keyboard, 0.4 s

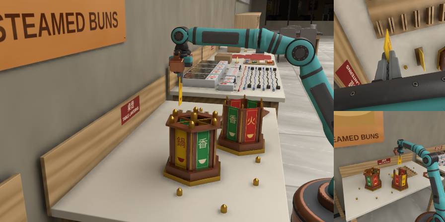R 68 344 1649, 0 100 0, 96 0 -27, 2. Camera 580, 0 29 96, 100 0 0

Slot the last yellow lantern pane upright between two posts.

> d53 r56 s77 x2
